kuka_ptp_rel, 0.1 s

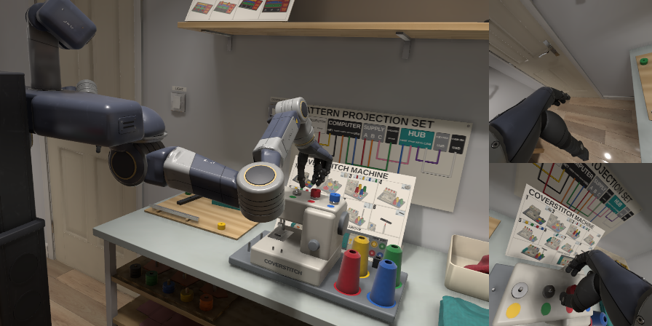R joints 89 89 -64 91 70 -83 29, 443 -533 266, 0 0 -100, 86 -52 0, 40, tips 14 19 124, 24 74 125, 7 75 126, -10 41 65, -21 39 59. L joints 57 95 -71 109 -116 99 -104, 488 270 251, 0 0 -100, -86 -50 0, 96, tips 15 12 123, 21 -106 124, 4 -106 125, -13 -107 122, -28 -104 102. Torso joints 540. Base. Camera -583 -722 579, 90 35 -25, 37 -93 6

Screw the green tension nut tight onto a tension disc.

R: PTP_REL {A1 -2.65, A2 0.34, A3 -0.51, A4 0.46, A5 -1.11, A6 -0.61, A7 3.01}
R: GRIP(40.3)
